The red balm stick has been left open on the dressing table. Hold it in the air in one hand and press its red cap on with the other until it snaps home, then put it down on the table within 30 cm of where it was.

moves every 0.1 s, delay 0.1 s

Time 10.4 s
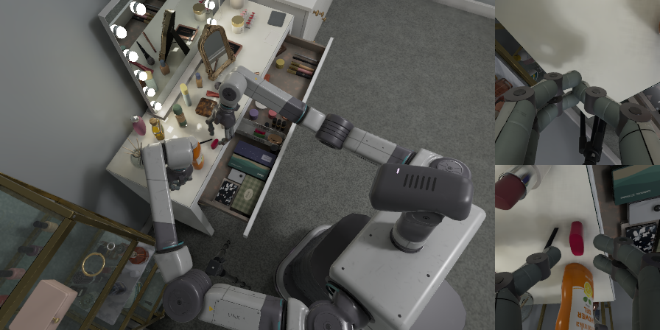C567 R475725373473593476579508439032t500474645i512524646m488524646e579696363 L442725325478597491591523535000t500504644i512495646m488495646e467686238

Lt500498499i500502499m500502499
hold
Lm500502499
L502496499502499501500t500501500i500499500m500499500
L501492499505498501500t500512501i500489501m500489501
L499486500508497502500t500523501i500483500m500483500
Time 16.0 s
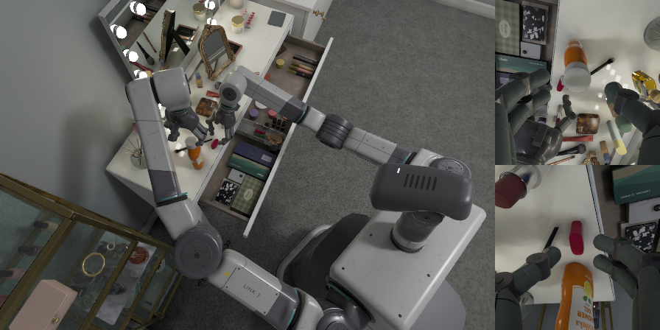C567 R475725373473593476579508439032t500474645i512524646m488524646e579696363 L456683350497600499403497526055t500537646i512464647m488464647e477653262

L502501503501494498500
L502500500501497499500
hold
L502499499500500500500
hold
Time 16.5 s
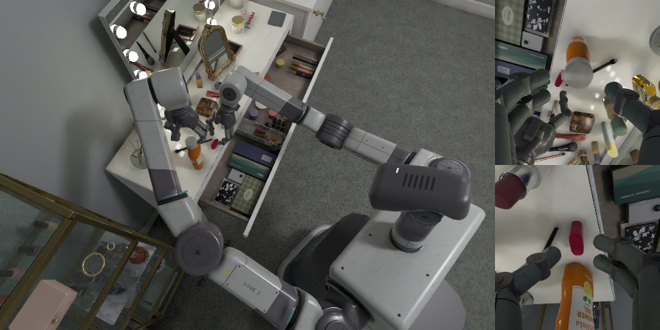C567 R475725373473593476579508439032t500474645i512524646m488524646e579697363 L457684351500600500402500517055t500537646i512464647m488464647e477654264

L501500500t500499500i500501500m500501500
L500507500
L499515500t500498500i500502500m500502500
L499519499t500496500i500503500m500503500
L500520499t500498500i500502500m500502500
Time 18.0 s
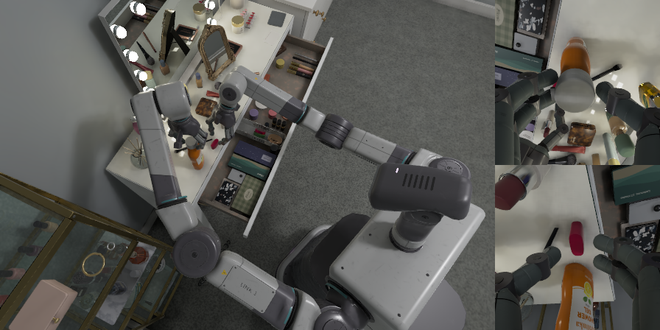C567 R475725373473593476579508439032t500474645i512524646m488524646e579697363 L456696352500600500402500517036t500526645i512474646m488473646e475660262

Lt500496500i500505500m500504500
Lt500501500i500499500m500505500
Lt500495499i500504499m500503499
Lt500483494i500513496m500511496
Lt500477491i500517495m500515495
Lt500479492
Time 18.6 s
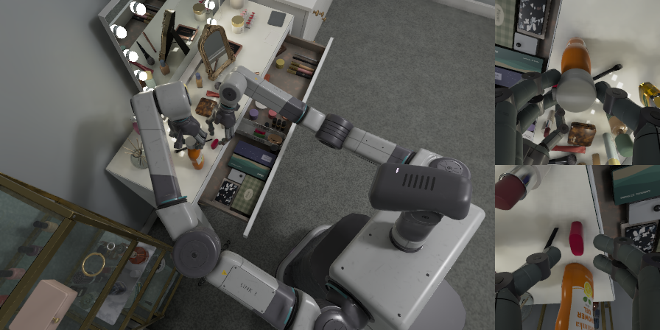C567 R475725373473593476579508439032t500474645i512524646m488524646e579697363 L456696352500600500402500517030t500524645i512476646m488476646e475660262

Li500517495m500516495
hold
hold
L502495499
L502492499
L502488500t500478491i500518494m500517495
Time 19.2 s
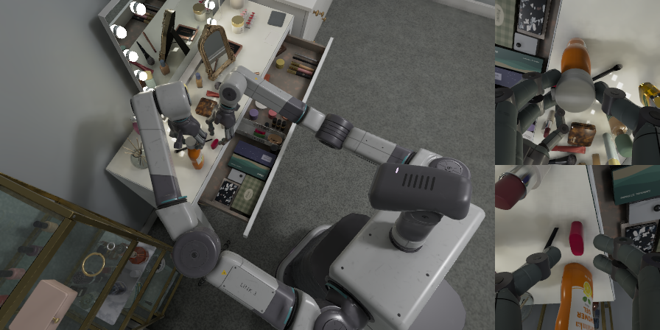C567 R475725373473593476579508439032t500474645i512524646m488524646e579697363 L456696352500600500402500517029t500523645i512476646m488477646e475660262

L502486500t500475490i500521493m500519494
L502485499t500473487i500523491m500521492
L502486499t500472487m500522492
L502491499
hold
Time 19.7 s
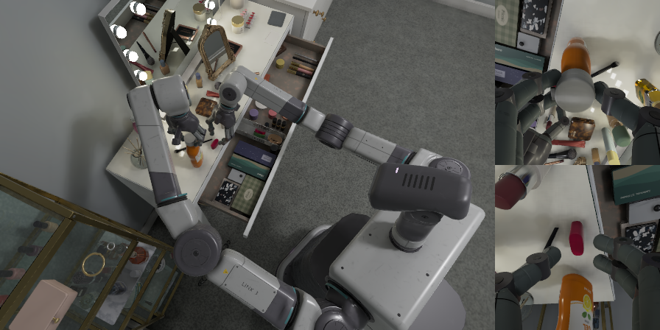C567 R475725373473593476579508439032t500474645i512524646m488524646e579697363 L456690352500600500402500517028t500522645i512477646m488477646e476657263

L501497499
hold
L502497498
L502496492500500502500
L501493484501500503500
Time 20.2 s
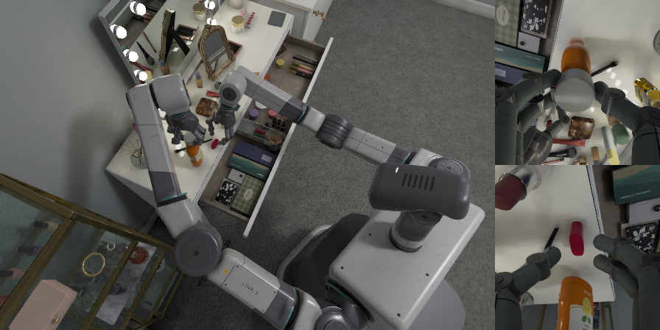C567 R475725373473593476579508439032t500474645i512524646m488524646e579697363 L456689352500600500402500517028t500522645i512477646m488477646e476657263

L500490475501501505500
L499489467501502507500
L499488458502502510500
L499487453502501511500e488491451
L500488451501501510500e492490451
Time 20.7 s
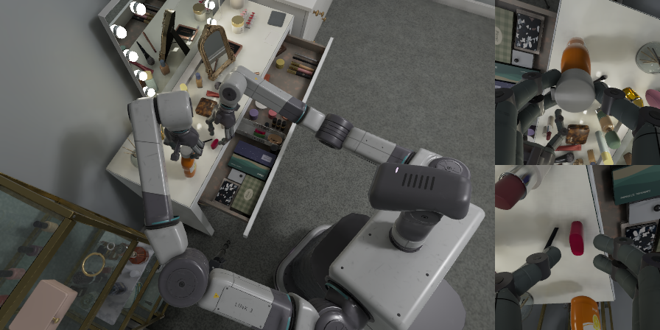C567 R475725373473593476579508439032t500474645i512524646m488524646e579697363 L454686336488599503403487519028t500522645i512477646m488477646e469657245

L501490450501502509500
L502496451500502508500
L502497450500501507500
L503500451500501505500
L504503450
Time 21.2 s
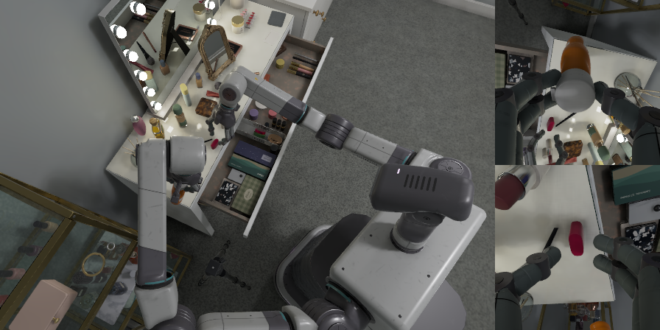C567 R475725373473593476579508439032t500474645i512524646m488524646e579696363 L454683309471596506407470521028t500522645i512477646m488477646e466655216

L505506452499500501500
L505508452
L505511452499500499500
L505513453
L505515454499499499500
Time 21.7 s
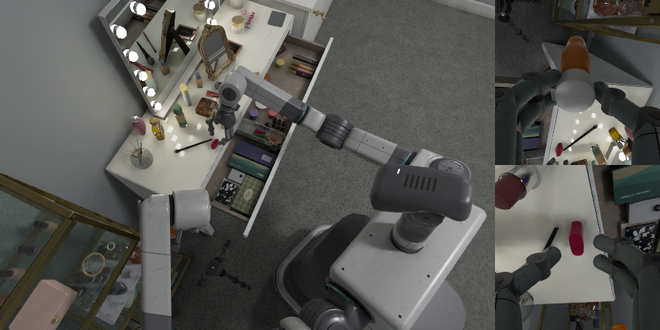C567 R475725373473593476579508439032t500474645i512524646m488524646e579696363 L455688282469595506408468522028t500522645i512477646m488477646e471662189

L504516455499498499500
L503518455
L503520455500498500500
L501520457501497501500
L499522457502496502500
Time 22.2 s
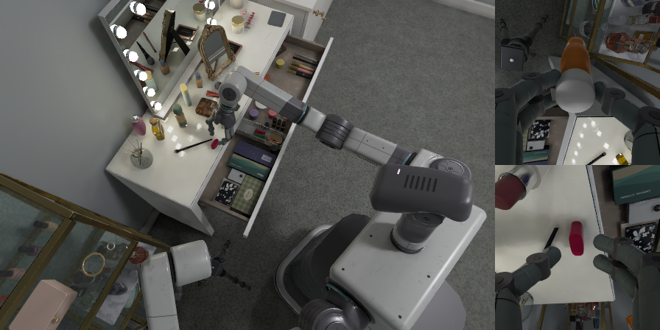C567 R475725373473593476579508439032t500474645i512524646m488524646e579696363 L456699256470595505407470520028t500522645i512477646m488477646e486670164

L498524458504496504500e546515464
L497526459505495505500
L495528462505495506500
L494531464504495506500
L494534468504496505500e542506485
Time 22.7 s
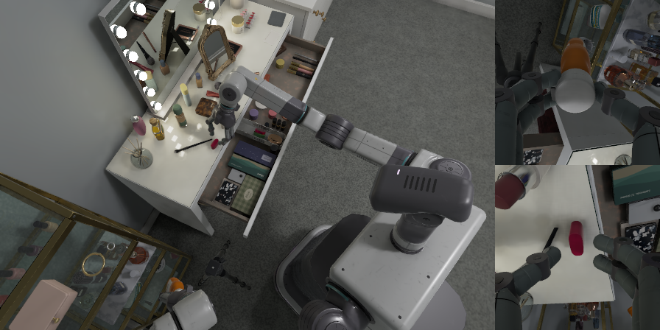C567 R475725373473593476579508439032t500474645i512524646m488524646e579696363 L453715234463592509408462510028t500522645i512477646m488477646e513677144

L494536472503497504500e533505491
L494540475501497502500e522502494
L495542480e509500499
L496543484498500498500e498499501
L498546487497501495500e487497503
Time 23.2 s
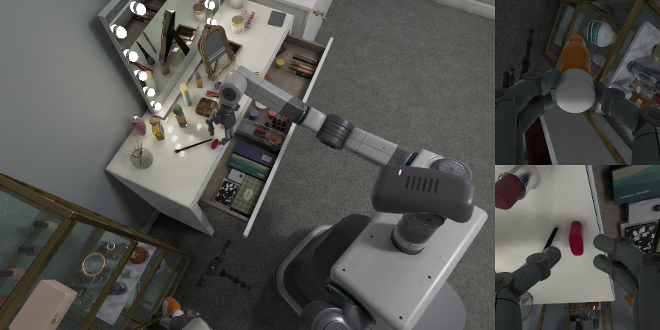C567 R475725373473593476579508439032t500474645i512524646m488524646e579696363 L449737219458590510410457503028t500522645i512477646m488477646e531679138

L498544490496502494500e479497505
L499546492495504494500e474498507
L500545494495505494500e471498509
L501546495495505494500e469500511
L501545496496506494500e468501513
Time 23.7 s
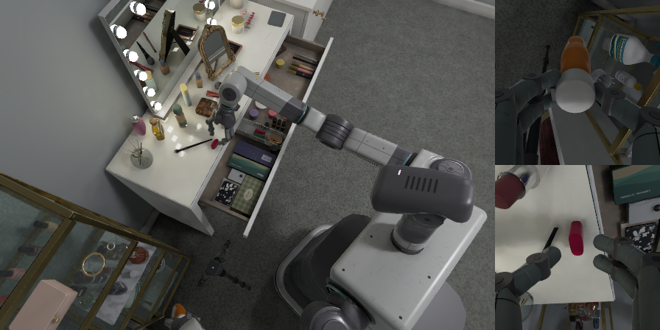C567 R475725373473593476579508439032t500474645i512524646m488524646e579696363 L448765213469595504406469511028t500522645i512477646m488477646e521678141

L501546497497508494500e466500515
L502547497497510496500
L502546497498511498500e461494522
L503546497500512499500e458491527
L504547498501513500500e459496530
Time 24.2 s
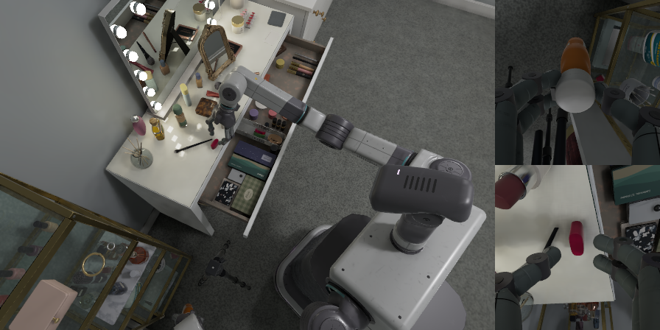C567 R475725373473593476579508439032t500474645i512524646m488524646e579696363 L448792211478598502406479528028t500522645i512477646m488477646e504676149

L504547498502514502500e462504531
L504546497503515503500
L504540498503514502500
L503532499502512502500e480518525
L503522499501508502500e488516517
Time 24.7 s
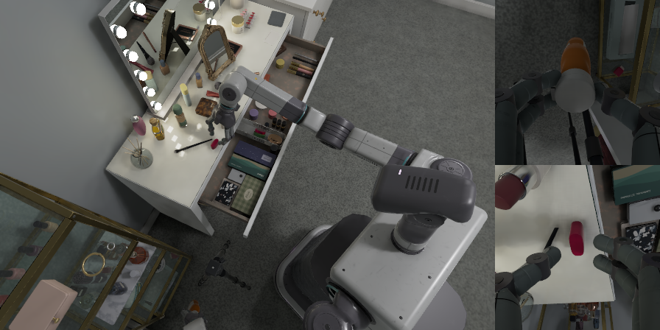C567 R475725373473593476579508439032t500474645i512524646m488524646e579696363 L450819210479597511417476551028t500522645i512477646m488477646e485679165

L503515499501505501500
L501505500501503501500
hold
hold
hold
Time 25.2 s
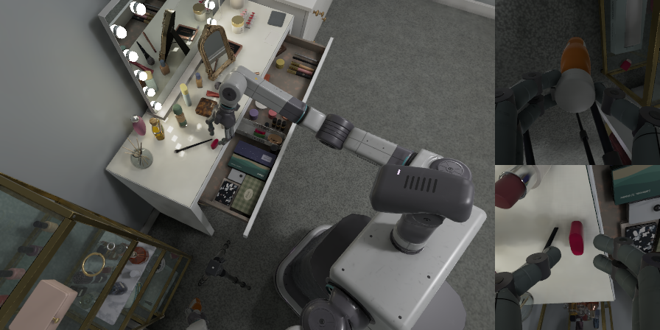C567 R475725373473593476579508439032t500474645i512524646m488524646e579696363 L450827210478597515423474558028t500522645i512477646m488477646e482683170

hold
hold
hold
L502497501
hold
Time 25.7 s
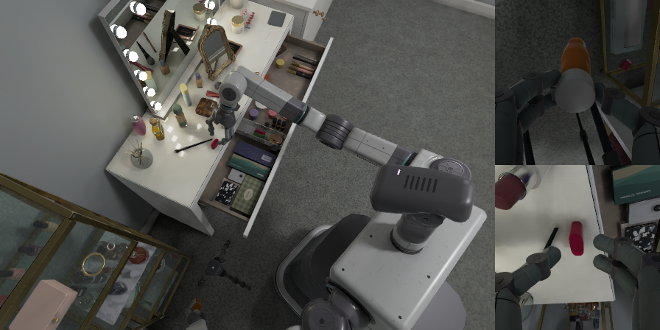C567 R475725373473593476579508439032t500474645i512524646m488524646e579696363 L450827210478597515423474558028t500522645i512477646m488477646e482683170

hold
hold
R502497500 L502498500
R502496500e496501501 L502502500500500500500e500507500
Re495508504 L502507499e501512498
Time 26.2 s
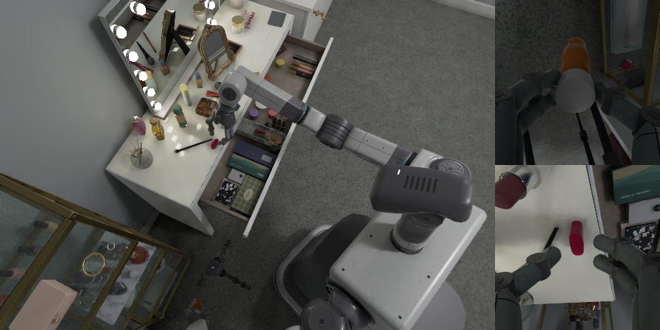C567 R475725373473593476579508439032t500474645i512524646m488524646e579696363 L450827210478597515423474558028t500522645i512477646m488477646e482683170

R502498500e494513506 L503511498e500516498
Re493515507 L501511500500500500500e499516499
Re492517508 L501514500e498518501
Re491519509 L501515500e497519502
Re490519509 L501515500e496518503
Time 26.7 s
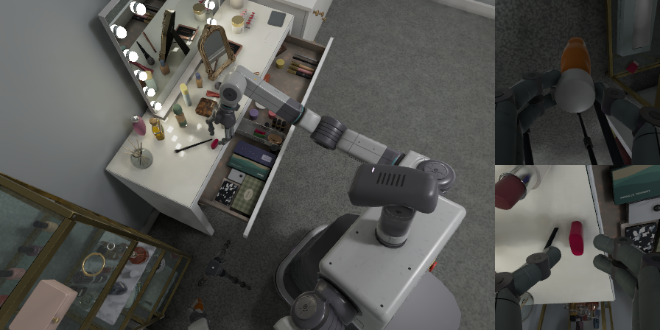C567 R475725373473593476579508439032t500474645i512524646m488524646e577705367 L451836210479597514422475558028t500522645i512477646m488477646e482691169

R502497499e490519509 L501515500e495518504
R501497500e490515508 L501513501e495516504
R502498500e491513506 L501511501e494514505
Re492511505 L501508501e495511505
R502498499 L500504501e496509504
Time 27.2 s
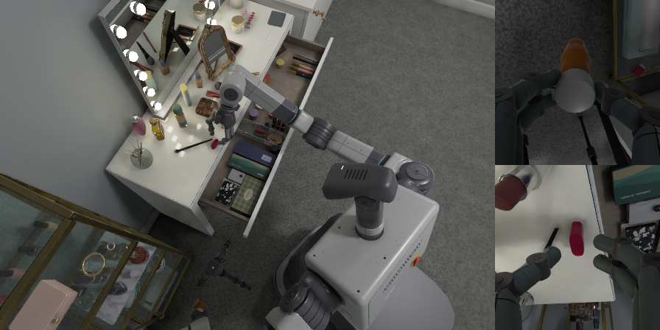C567 R475725373473593477579508439032t500474645i512524646m488524646e572716372 L450845210479597514422475558028t500522645i512477646m488477646e479700171

R502499499 L499500502501500502500e497506504
L500497501
hold
hold
hold
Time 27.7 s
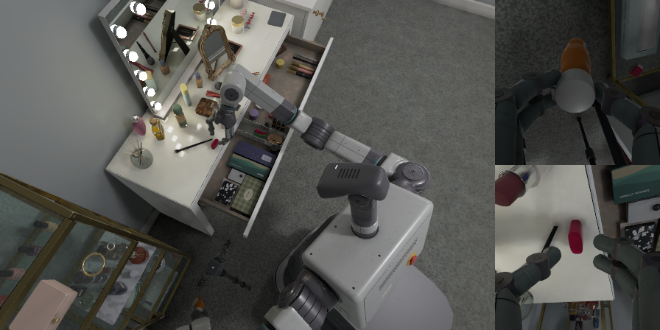C567 R475724373472593477579508439032t500474645i512524646m488524646e571718373 L450846210478596515423474558028t500522645i512477646m488477646e478701172

hold
L498498504502502502500
L493498508504504504500
L488499513506506506500
L484500516507508507500
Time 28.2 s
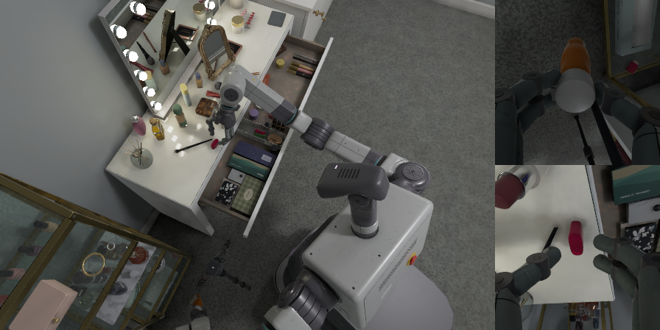C567 R475725373473593476579508439032t500474645i512524646m488524646e571718373 L447846213476595520426469560028t500522645i512477646m488477646e478702172

L482502519509510509500
L480504521510511510500
L481506521510511510500
L481509522510511511500
L481514523510510511500
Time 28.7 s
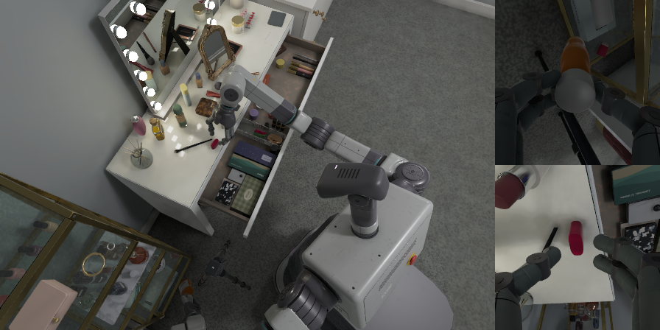C567 R475725373473593476579508439032t500474645i512524646m488524646e571718373 L436850225467585541446447565028t500522645i512477646m488477646e477710174

L482518522509509511500m500523491
L485522522508508511500
L488525519507506510500
L489528519506505510500
L490529518505504510500
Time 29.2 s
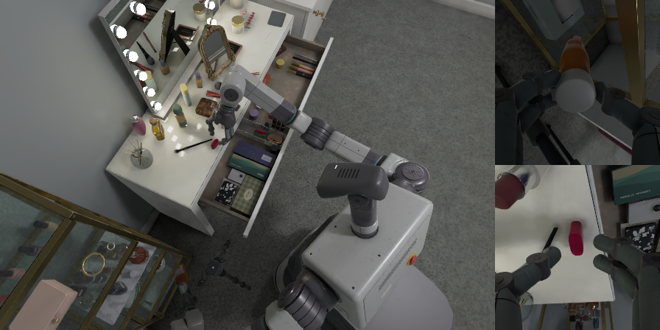C567 R475725373473593476579508439032t500474645i512524646m488524646e571718373 L427863237460570559467429563028t500522645i512477646m488477646e479731181

L494526514504504508500
L495522511504503507500
L496514509503502505500
L499509506502501503500
L500503502501500502500
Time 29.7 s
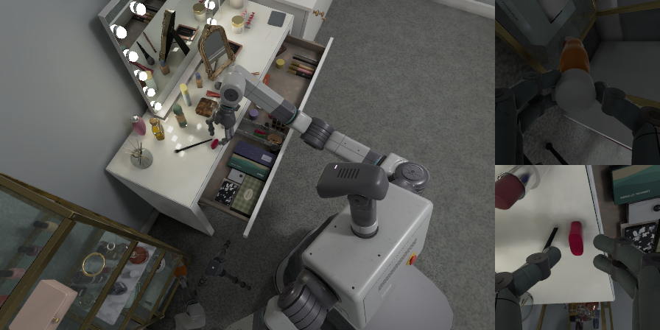C567 R475725373473593476579508439032t500474645i512524646m488524646e571718373 L423876244456561566480422559028t500522645i512477646m488477646e483751194

L501499500
hold
hold
hold
hold
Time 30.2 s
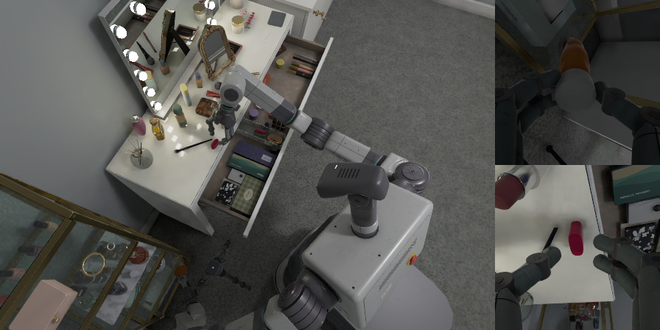C567 R475725373473593476579508439032t500474645i512524646m488524646e571718373 L423877244456561566481422559028t500522645i512477646m488477646e484753196

hold
L500496500
hold
hold
hold
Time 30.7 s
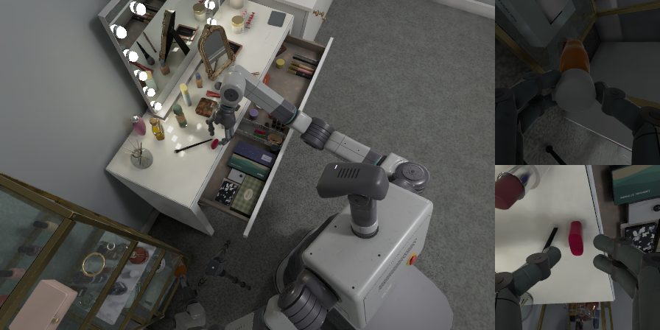C567 R475725373473593476579508439032t500474645i512524646m488524646e571718373 L423876244456561566481422559028t500522645i512477646m488477646e484753196

L498500504502499502500
L495503509502499504500
L493505514503498506500
L491505515504496506500
L491505517506493503500
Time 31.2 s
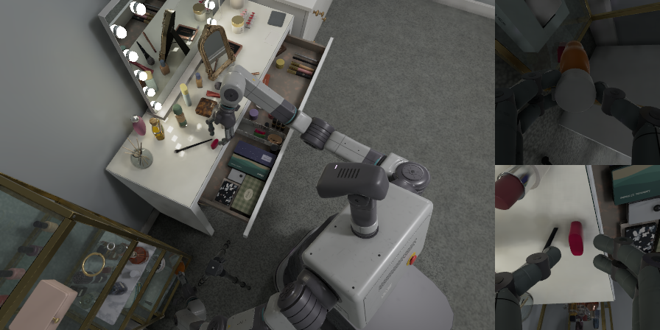C567 R475725373473593476579508439032t500474645i512524646m488524646e571718373 L420879249451556567484419556028t500522645i512477646m488477646e486758202

L492503516507490499500
L494501514507488495500
L495499513506488493500
L495498511501493496500
L495497511495500499500
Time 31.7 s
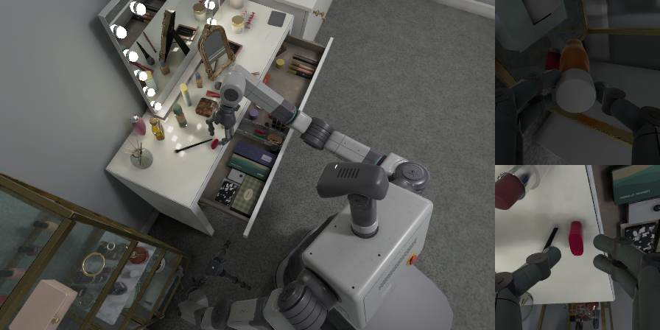C567 R475725373473593476579508439032t500474645i512524646m488524646e571718373 L415882257442553562469416543028t500522645i512477646m488477646e489765215

L496497508493504501500
L497498505494505502500
L499498503495504502500
L499496503496503502500
hold
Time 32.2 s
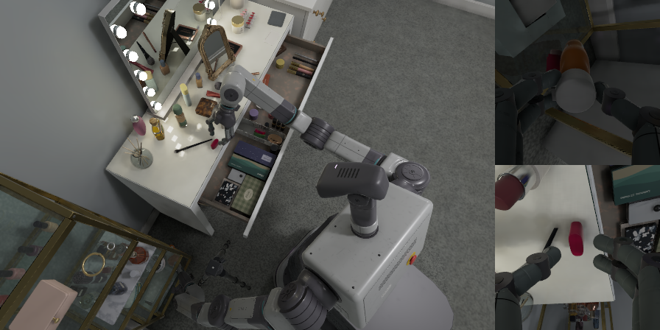C567 R475725373473593476579508439032t500474645i512524646m488524646e571718373 L413884260445559559473420554028t500522645i512477646m488477646e487764218

hold
hold
hold
hold
L503495500
hold
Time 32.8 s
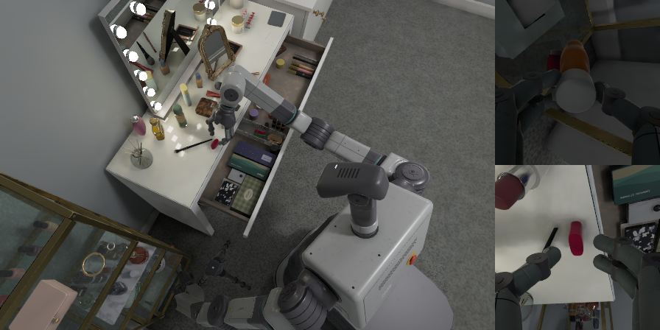C567 R475725373473593476579508439032t500474645i512524646m488524646e571718373 L413884260446560559474421556028t500522645i512477646m488477646e487763218

hold
hold
L503496497502499499500
L504496494504498497500
L506497490506496495500
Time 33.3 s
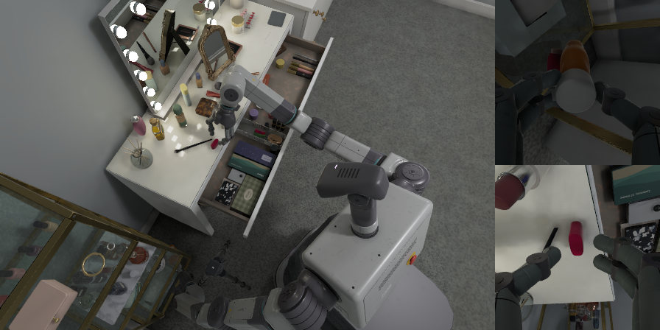C567 R475725373473593476579508439032t500474645i512524646m488524646e571718373 L413884260446560559472421554028t500522645i512477646m488477646e486763217

L508497488507494494500
L510495487504496494500
L510492489500499496500
L510490492496502498500
L510490495493504500500
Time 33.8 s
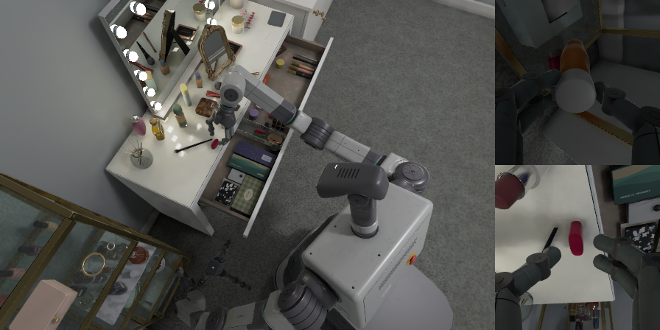C567 R475725373473593476579508439032t500474645i512524646m488524646e571718373 L417883254449562559461422549028t500522645i512477646m488477646e486760209

L508491497494504501500
L506493498496503501500
L503494499498502501500
hold
hold
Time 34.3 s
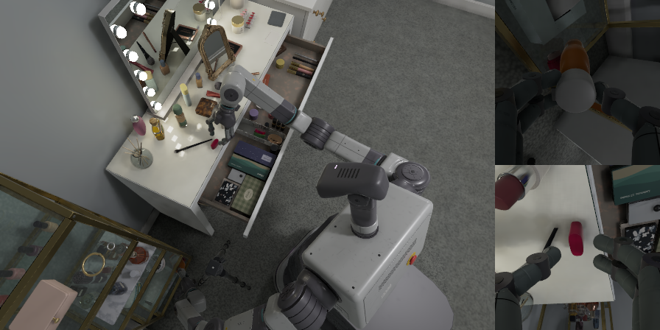C567 R475725373473593476579508439032t500474645i512524646m488524646e571718373 L420881252452568556464427558028t500522645i512477646m488477646e483754201

hold
hold
hold
L500497500
hold
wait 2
